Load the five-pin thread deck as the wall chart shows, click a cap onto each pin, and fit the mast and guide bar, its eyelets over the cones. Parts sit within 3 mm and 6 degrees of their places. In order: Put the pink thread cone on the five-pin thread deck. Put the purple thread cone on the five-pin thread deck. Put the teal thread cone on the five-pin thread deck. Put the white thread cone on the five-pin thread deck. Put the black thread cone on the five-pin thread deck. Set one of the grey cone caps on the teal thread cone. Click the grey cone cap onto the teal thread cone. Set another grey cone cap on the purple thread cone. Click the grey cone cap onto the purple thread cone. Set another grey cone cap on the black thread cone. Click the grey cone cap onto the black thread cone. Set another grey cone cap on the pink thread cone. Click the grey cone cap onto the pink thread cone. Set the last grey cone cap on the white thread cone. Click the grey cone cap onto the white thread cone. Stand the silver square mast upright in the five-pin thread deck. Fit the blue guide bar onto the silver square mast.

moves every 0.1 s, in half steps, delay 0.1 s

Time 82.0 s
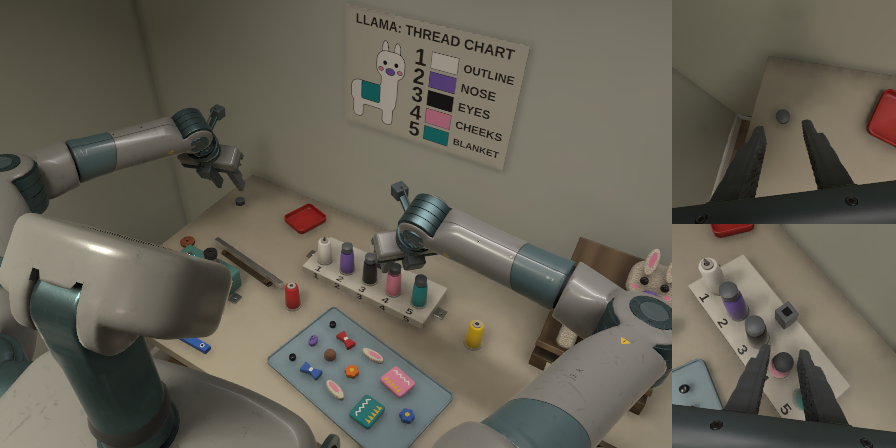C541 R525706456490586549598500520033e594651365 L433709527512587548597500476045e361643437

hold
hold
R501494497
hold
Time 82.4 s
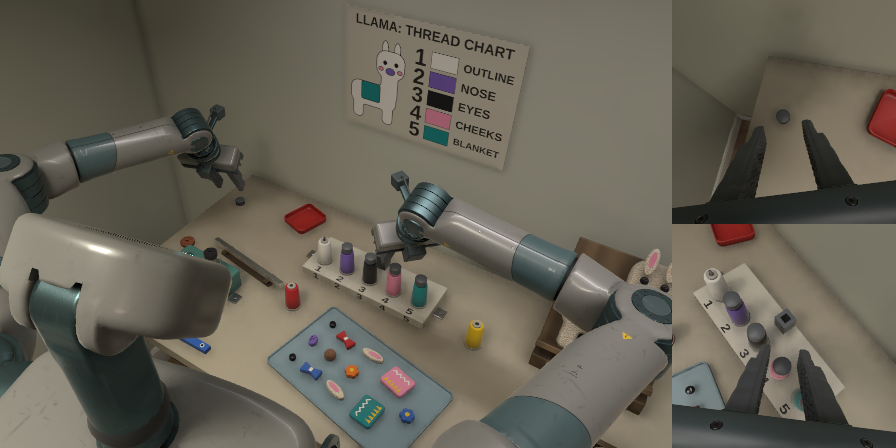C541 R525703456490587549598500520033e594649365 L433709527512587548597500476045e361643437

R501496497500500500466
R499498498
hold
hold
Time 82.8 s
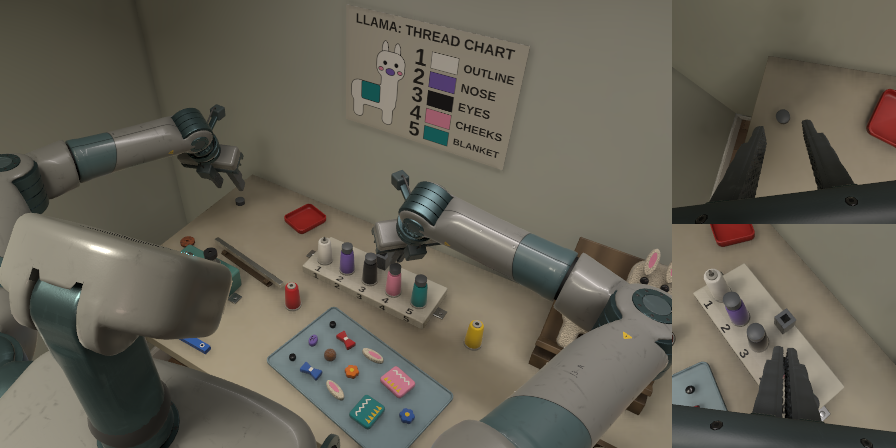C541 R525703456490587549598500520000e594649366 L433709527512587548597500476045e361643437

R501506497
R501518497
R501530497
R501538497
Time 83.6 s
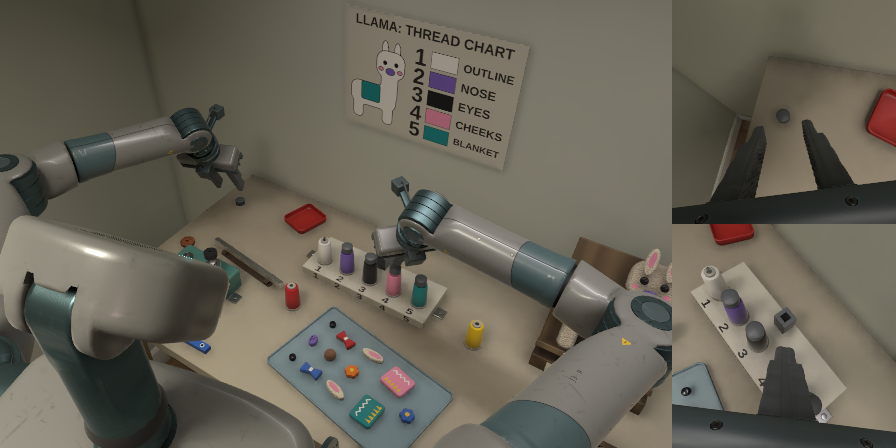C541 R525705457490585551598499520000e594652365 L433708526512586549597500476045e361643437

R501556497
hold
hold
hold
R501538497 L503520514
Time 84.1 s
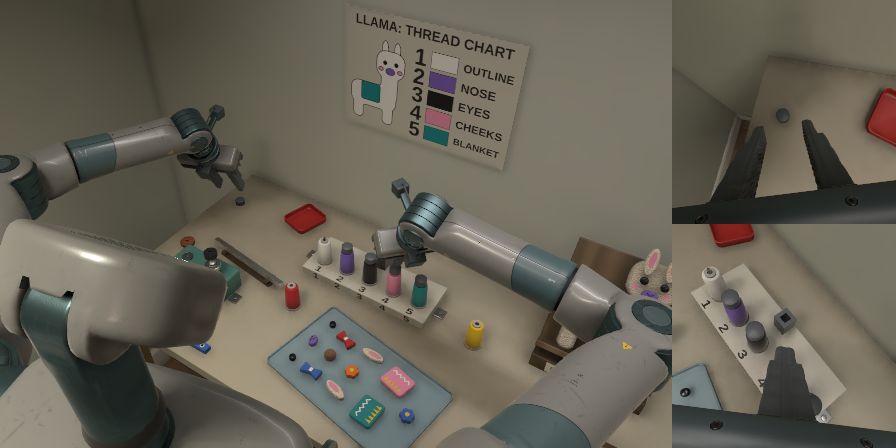C541 R525705457490585552598499520000e595653364 L433709526512587549597500476045e362643438

R501520497 L506540526
R499496498e494482511 L506560536
R499472498 L507566540
R499456498 L509564538
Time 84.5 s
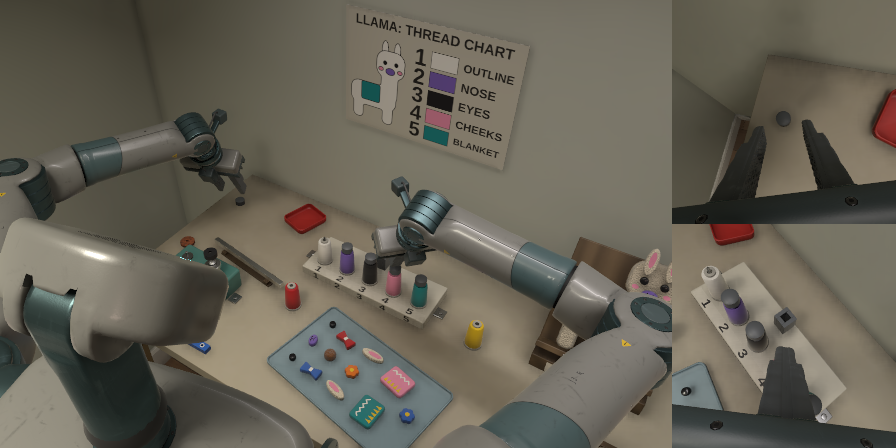C541 R525705457490586550598500520000e594651365 L433716531512587548597500476045e366648439

R499446496 L507558534503500501500
R497458493 L507550527
L505544524
L504530516
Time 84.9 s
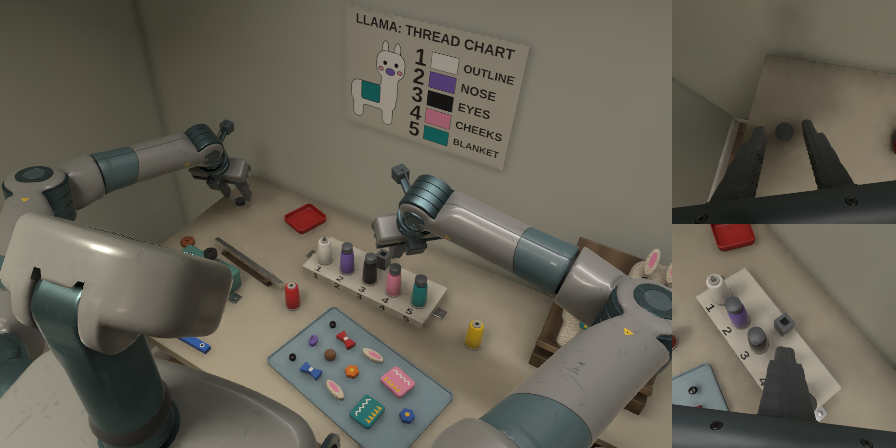C541 R525698456490587549598500520000e594647366 L434725537512587548597500476045e372653440

hold
hold
hold
hold
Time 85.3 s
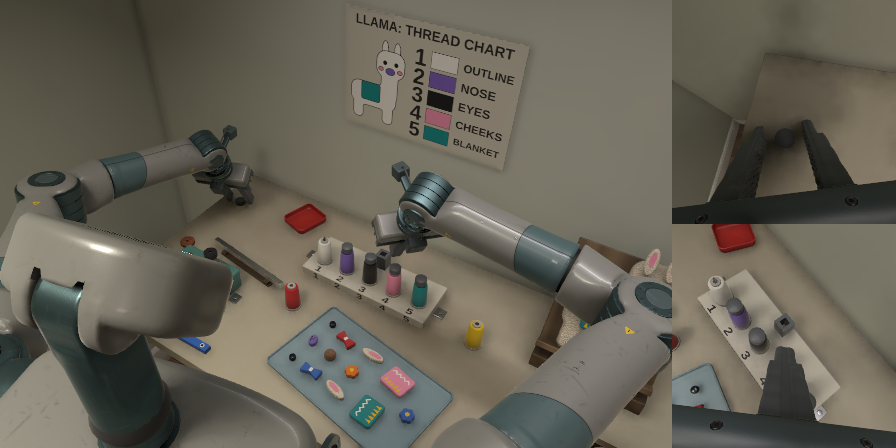C541 R525698457490587549598500520000e594646366 L435729538512587549597500476045e374654440

hold
L501500497500500500460
L501498497500500500460
L501498497500500500460
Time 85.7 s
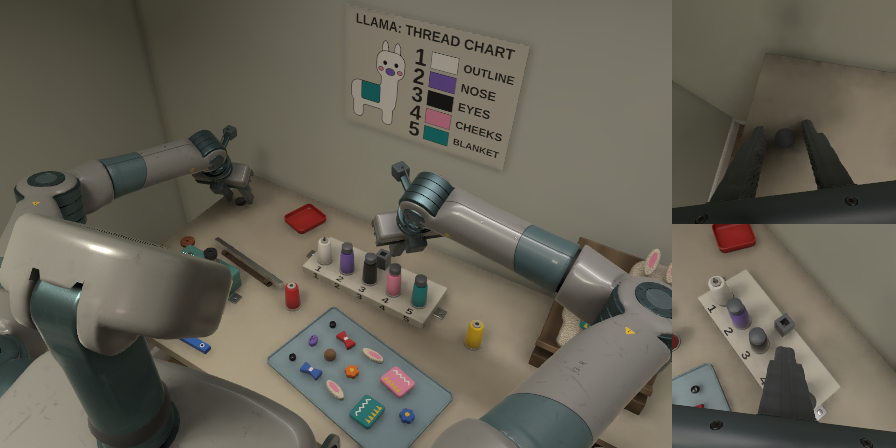C541 R525698457490587549598500520000e594646366 L435729538512587549597500476027e374654440

L501498497500500500490
L501498497500500500490
L499498498500500500490
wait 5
L500472496
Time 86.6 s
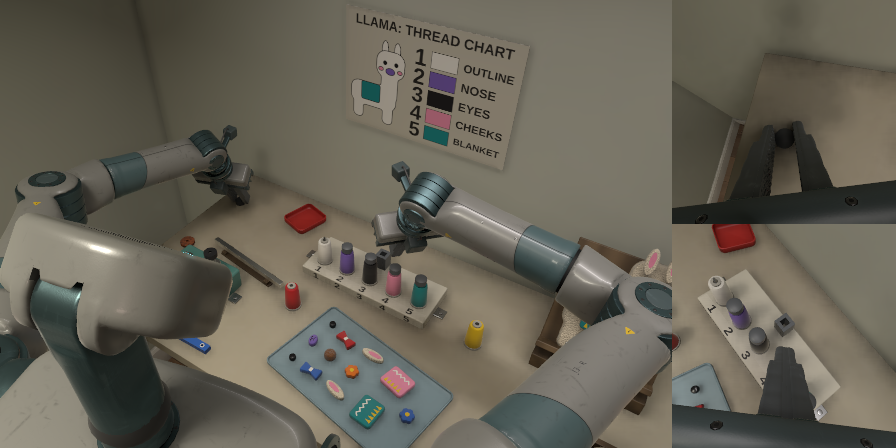C541 R525698456490587549598500520000e594647366 L435729538512587549597500476023e374654440

L500444496
R501498497 L506406493500502500500
L511386485498506501500e495442504
L531384464498514501500e490440502
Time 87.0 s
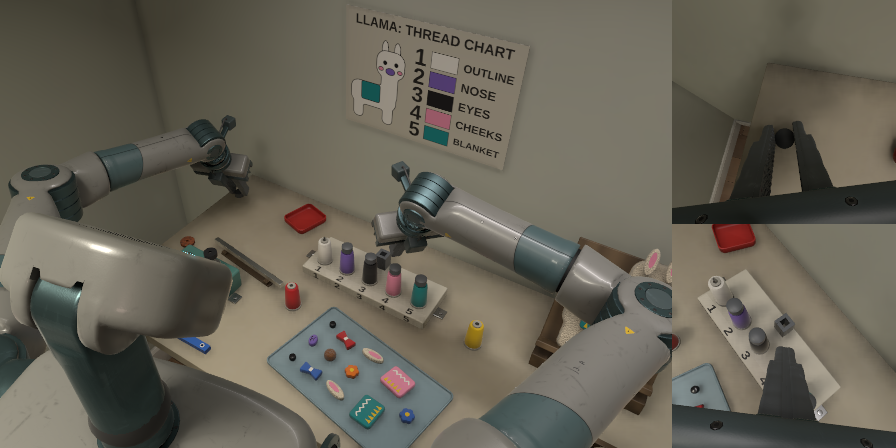C541 R525698457490587549598500520000e594646366 L436717538512587549597500475023e372648440

L552398442496522501500e494446502
L574428421494532502500
L588454407494538502500
L597474397494544502500
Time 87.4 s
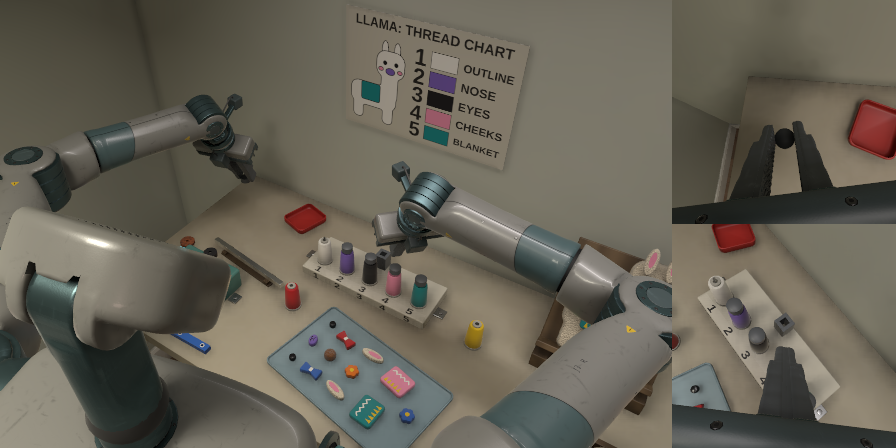C541 R525698456490587549598500520000e594646366 L446704527518588544592501461023e370641440

L600482393494544502500
L601486391496546501500
L601486391497546499500
L601486393497546499500e521498504
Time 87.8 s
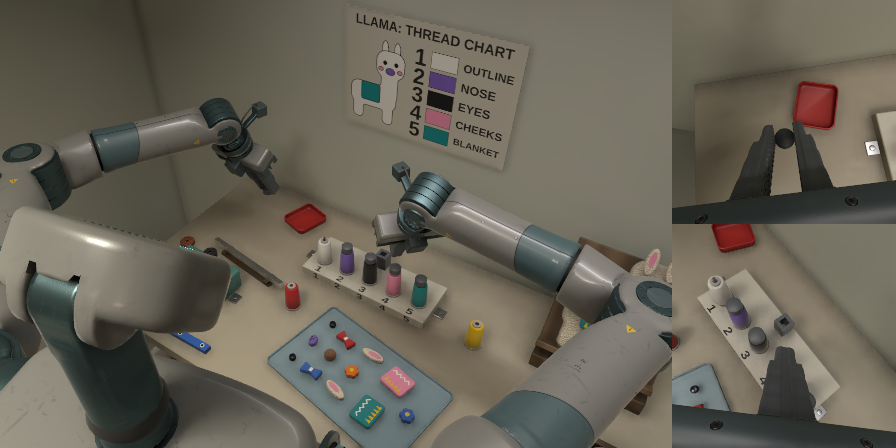C541 R525698456490587549598500520000e594646366 L462702511527589537580501440023e371640440

L601486393499546498500e526494507
L601488393501546497500
L599490392500544496500
L596492395502544495500
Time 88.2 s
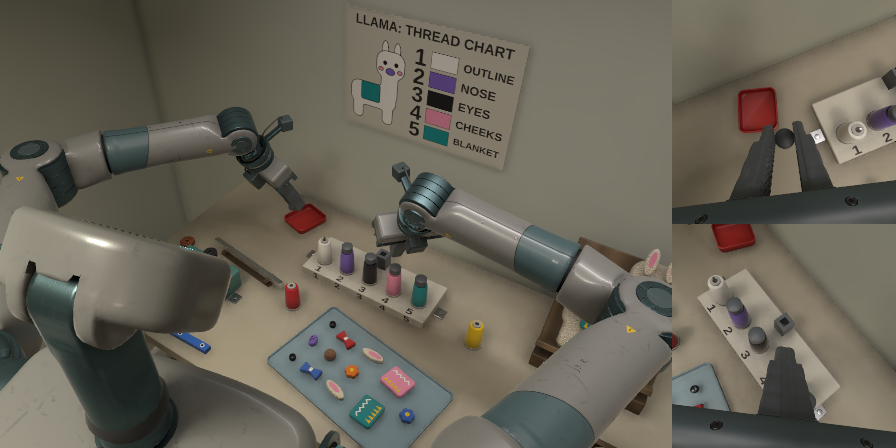C541 R525698456490587549598500520000e594646366 L478700494537588530562500422023e374639441

L591498403502540495500
L568512423502532495500
L546524447501522497500
L525522471501512497500
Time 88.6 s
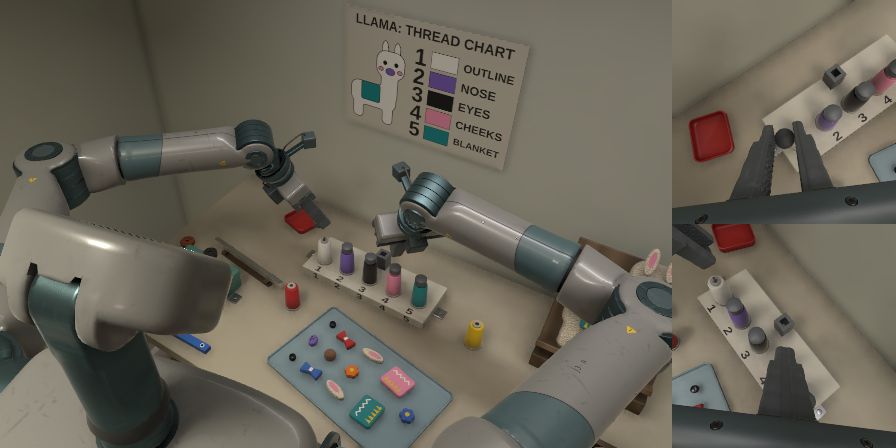C541 R526698456490587549598500520000e594646366 L490701481544587523546500411023e379641442

hold
hold
hold
hold
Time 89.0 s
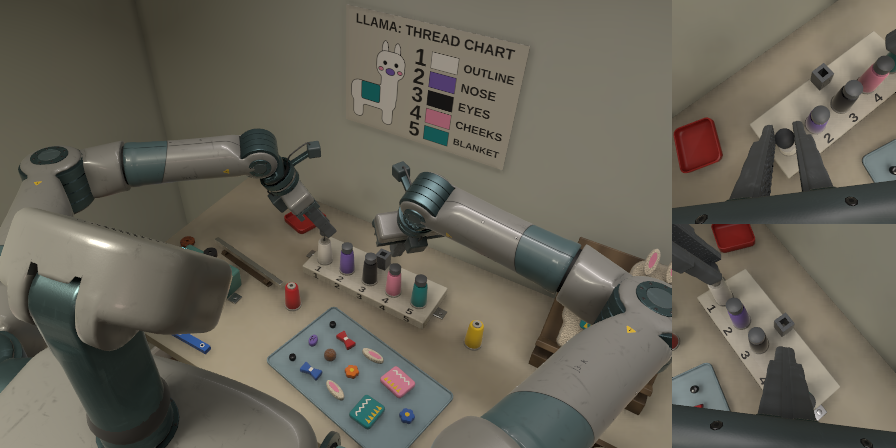C541 R525698456490587549598500520000e594646366 L492703479545587522544500410023e379643442

hold
hold
L497500499
hold
hold
L497498499
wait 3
L499506496
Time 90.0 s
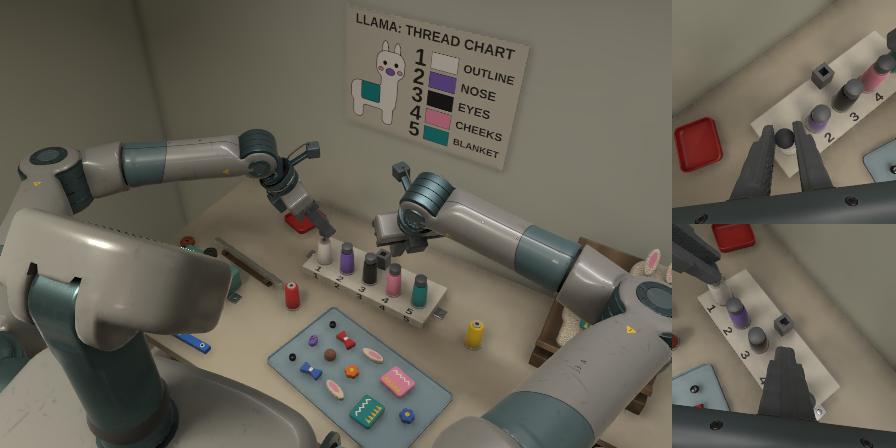C541 R526698456490587549598500520000e594646366 L491703479545587522544500410023e379643442

L499516496
L499524496
L499524496
hold
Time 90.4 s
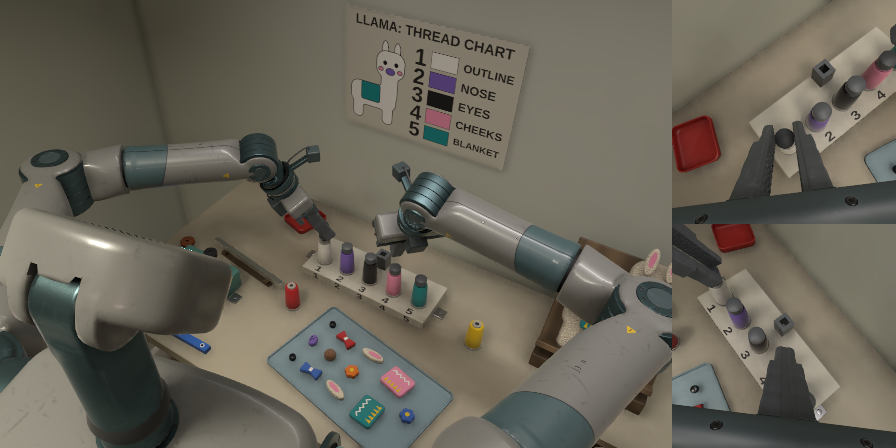C541 R526698456490587549598500520000e594646366 L491706479545587522544500410023e379645442

hold
L499502498
hold
hold
L499498498500500500511
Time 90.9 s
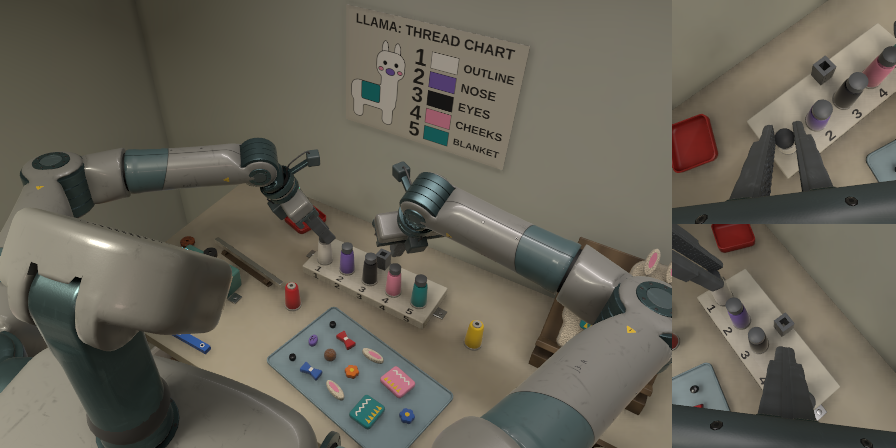C541 R526698456490587549598500520000e594646366 L491708479545587522544500410023e379646442

hold
hold
hold
L499494498
L502476499
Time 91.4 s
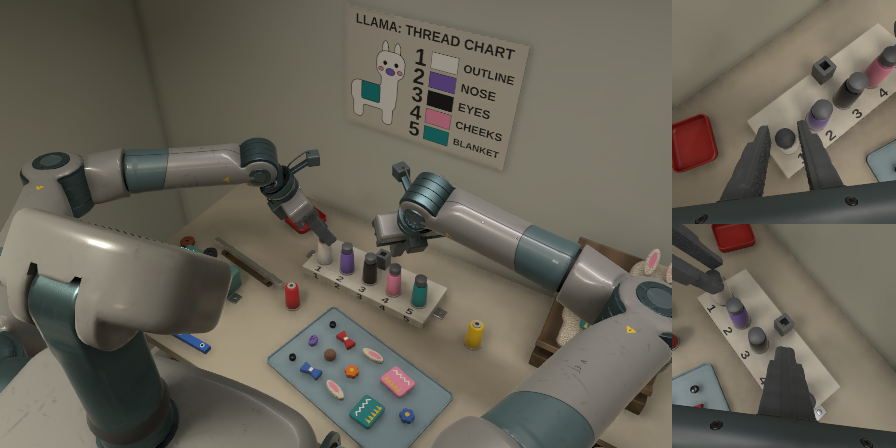C541 R525698456490587549598500520000e594646366 L491708479545587522544500410034e379646442

L504460500
L504462499
L501476497
hold
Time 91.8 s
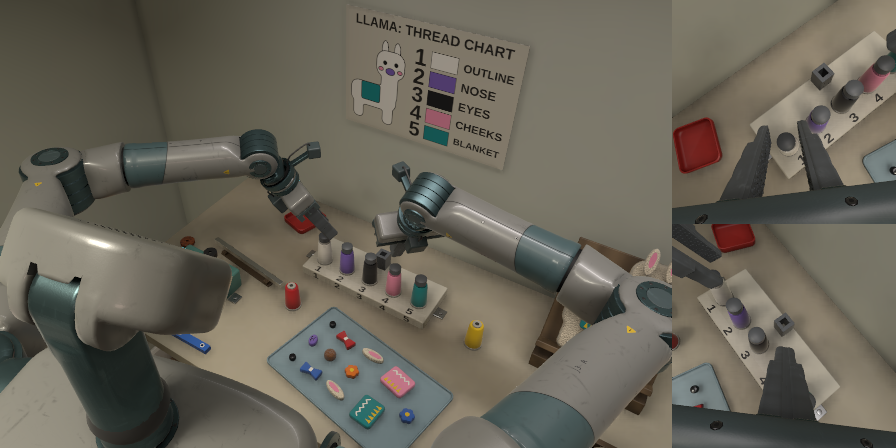C541 R526698456490587549598500520000e594646366 L492703479545587522544500410034e379643442

hold
hold
L499498498500500500467
hold
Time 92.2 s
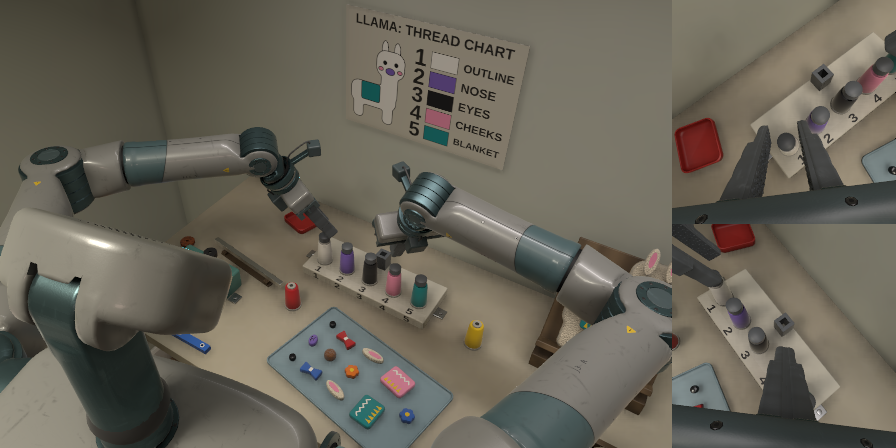C541 R525698456490587549598500520000e594646366 L492702479545587522544500410016e379643442

hold
hold
L499504498
L499516498
L499530498
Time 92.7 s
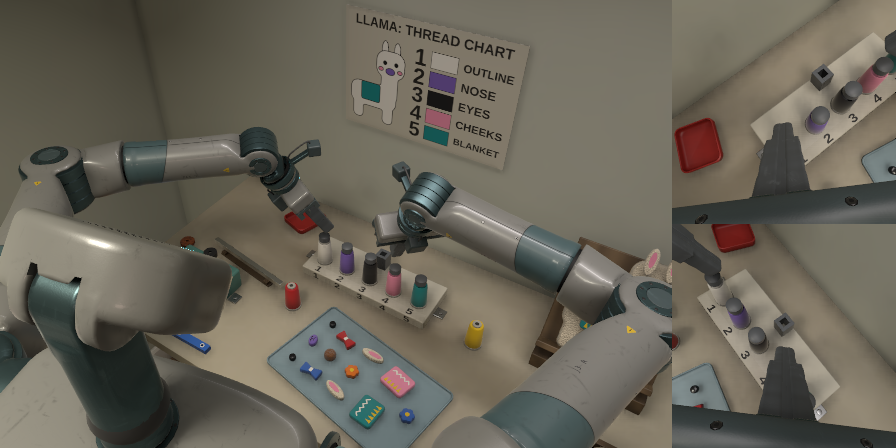C541 R526698456490587549598500520000e594646366 L492703479545587522544500410000e379643442

L499538498e506518500
L499540498
L497548497
L497552499
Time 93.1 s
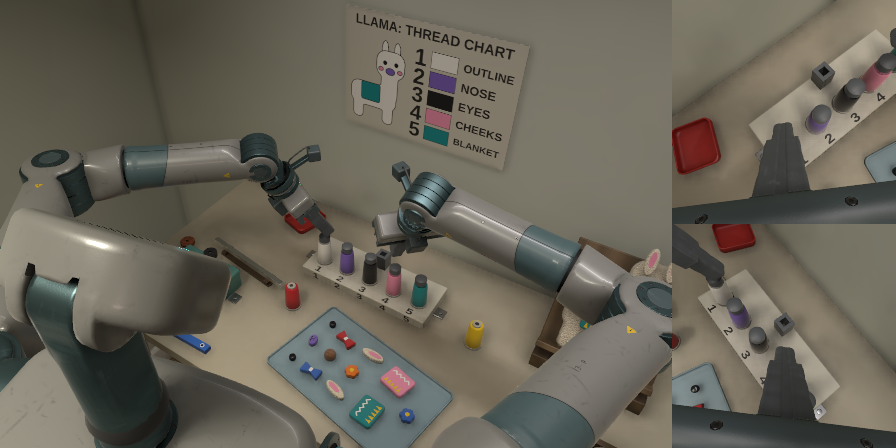C541 R525698456490587549598500520000e594646366 L492705479546586523544500410000e379644442

L497554499
hold
hold
hold
